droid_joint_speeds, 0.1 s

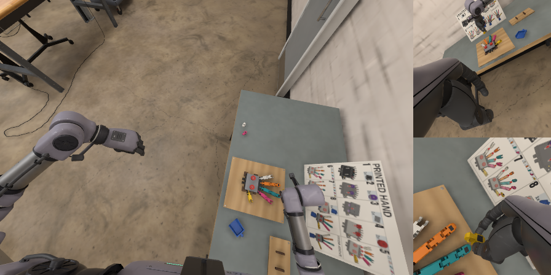R joints -23 24 121 2 -98 83, 273 -405 83, -15 27 -95, 25 -92 -30, 4, tips 16 34 124, 22 61 125, 5 45 63, -12 43 56, -28 41 50. L joints -2 73 132 102 -74 -46, 351 308 298, 0 0 -100, -9 100 0, 13, tips 15 -27 124, 22 -66 125, 5 -44 74, -11 -40 66, -27 -38 59. Torso joints 604. Base. Camera 218 6 843, 39 4 -92, 11 -99 0

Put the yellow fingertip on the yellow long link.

[0.03, -0.06, -0.01, -0.05, -0.01, -0.04, 1.00, 0.000, 0.000, 0.000, 0.000, 0.000, 0.000, 0.000, 0.000, 0.000, 0.000, 0.000, 0.000, 0.000, 0.000, 0.000, 0.00, 0.04, -0.02, 0.03, 0.01, -0.03, 0.87, 0.000, 0.000, 0.000, 0.000, 0.000, 0.000, 0.000, 0.000, 0.000, 0.000, 0.000, 0.000, 0.000, 0.000, 0.000, 0.000, 0.026, 0.296, -0.35]
